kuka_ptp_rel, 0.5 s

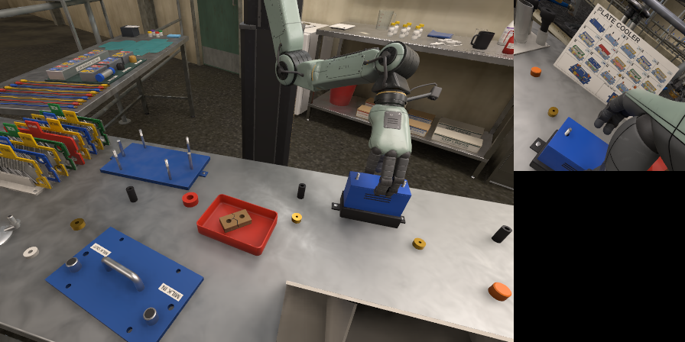R joints -47 20 93 -27 -86 45, 545 389 129, 0 2 -100, 100 -3 0, 70, tips 19 11 149, 31 100 150, 8 101 150, -13 48 80. Torso joints 715. Camera 1079 192 518, -77 -16 -62, -21 98 2

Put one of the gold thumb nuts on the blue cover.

PTP_REL {A1 8.00, A2 -3.53, A3 6.63, A4 3.80, A5 0.22, A6 -7.90}
GRIP(69.5)
